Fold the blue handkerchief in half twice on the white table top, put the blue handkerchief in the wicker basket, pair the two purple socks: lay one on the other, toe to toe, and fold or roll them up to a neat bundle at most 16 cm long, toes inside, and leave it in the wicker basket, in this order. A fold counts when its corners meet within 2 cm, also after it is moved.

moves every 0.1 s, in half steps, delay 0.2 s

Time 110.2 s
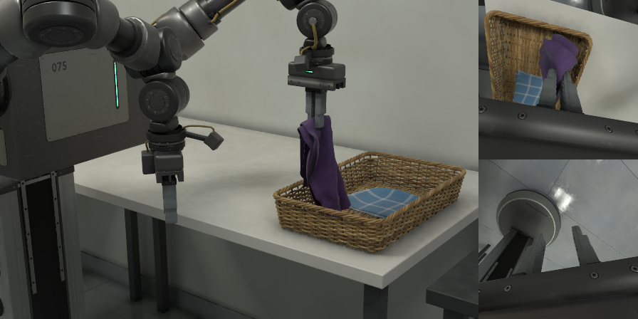C517 R465619549500600500515500401040e434521503 L537594606500600501424499565008e526505665

L554562459
L556560458e527556453
L558558457
L558558457
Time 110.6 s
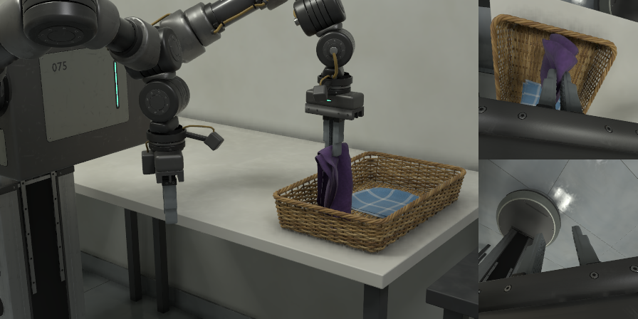C517 R465619549500600500515500401040e434521503 L546607599500600501424499565008e533515657

L552560464e517556453
L540560476499496498500e518560470
L514556507499492498500
L489550540499486498500
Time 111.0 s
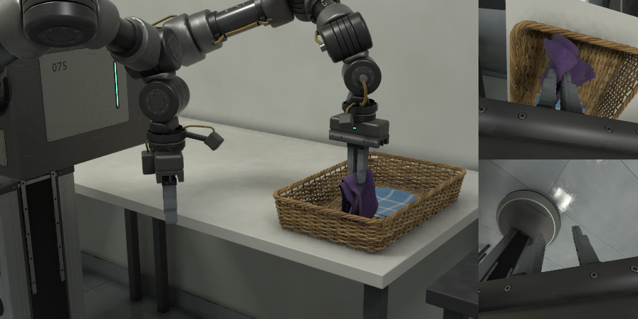C517 R465619549500600500515500401040e434521503 L557619591499600501424499564008e537526646

L470546561498484501500
L465544565498482501500
L470540555500484500500
L474536544500486500500
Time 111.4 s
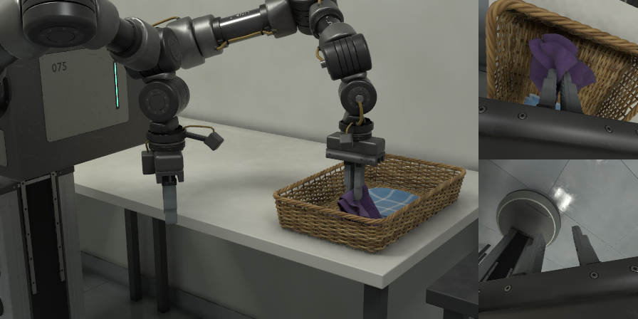C517 R465619549500600500515500401040e434521503 L555630599500600500418500557008e540535651

L477532536500486500500
L477532536500486500500
L480528533500486500500
L482526528500488500500
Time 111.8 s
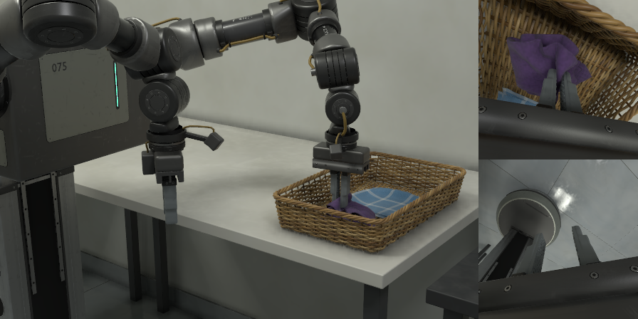C517 R465619549500600500515500401040e434521503 L550637608500600500412500547008e542539661

L488516516
L494508507
hold
hold
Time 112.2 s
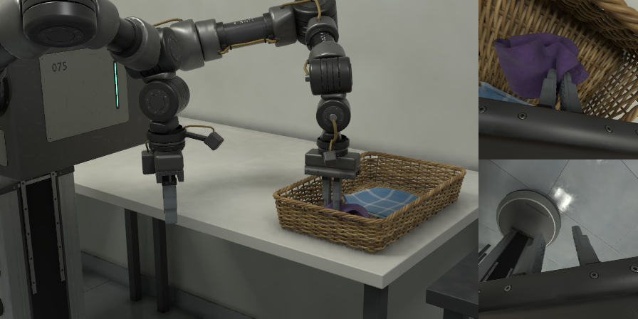C517 R465619549500600500515500401040e434521503 L547641612500600500409500542008e543543666

hold
L500498500500498500540
L500492500500498500540
L500476500500500500540
L500456500500500500528
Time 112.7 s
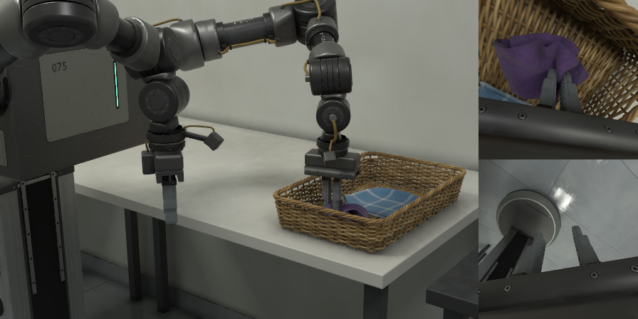C517 R465619549500600500515500401040e434521503 L547641612500600500409500542008e543543666

L500436496
L501420487e487448495
L503416468
L509416450
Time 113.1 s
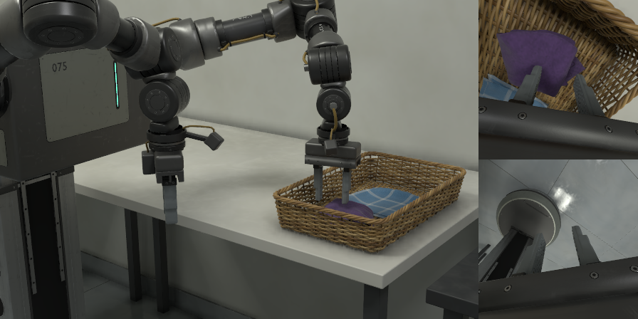C517 R465619549500600500515500401040e434521503 L547634612500600500409500541051e541539668

L510420439
L510424439
L507442451
L505460467
